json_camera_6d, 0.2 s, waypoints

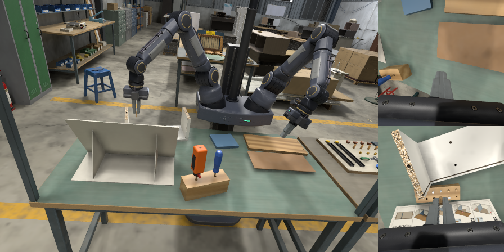R -258 -74 1065, -12 87 49, 99 8 9, 6. L 441 41 1012, -50 79 34, 86 43 27, 0. Base. Camera 682, 11 -86 -49
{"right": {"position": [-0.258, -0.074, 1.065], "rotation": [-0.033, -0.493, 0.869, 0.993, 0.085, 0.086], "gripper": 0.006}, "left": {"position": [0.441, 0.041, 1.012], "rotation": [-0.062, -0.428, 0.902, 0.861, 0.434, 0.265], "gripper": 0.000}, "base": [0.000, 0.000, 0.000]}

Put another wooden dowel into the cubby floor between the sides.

{"right": {"position": [-0.232, -0.052, 1.112], "rotation": [-0.036, -0.499, 0.866, 0.994, 0.068, 0.081], "gripper": 0.000}, "left": {"position": [0.441, 0.042, 1.011], "rotation": [-0.065, -0.425, 0.903, 0.857, 0.439, 0.268], "gripper": 0.000}, "base": [0.000, 0.000, 0.000]}
